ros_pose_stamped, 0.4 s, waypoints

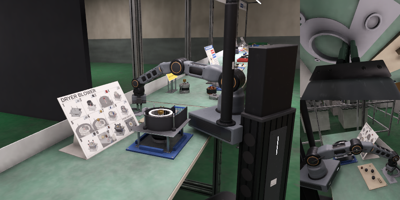R 636 241 16, 0 1 -100, -52 -86 0, 8. Base. Camera -864 1072 550, 82 -50 -26, -53 -85 -3
pose: {position: {x: 0.6363, y: 0.2412, z: 0.0159}, orientation: {x: -0.963, y: 0.268, z: 0.000, w: 0.003}}
gripper: {position: 0.0079}
base: {forward: 0.0000, left: 0.0000, turn_left: 0.000}

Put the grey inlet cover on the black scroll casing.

pose: {position: {x: 0.6107, y: 0.2417, z: 0.0934}, orientation: {x: -0.962, y: 0.272, z: 0.000, w: 0.003}}
gripper: {position: 0.0002}
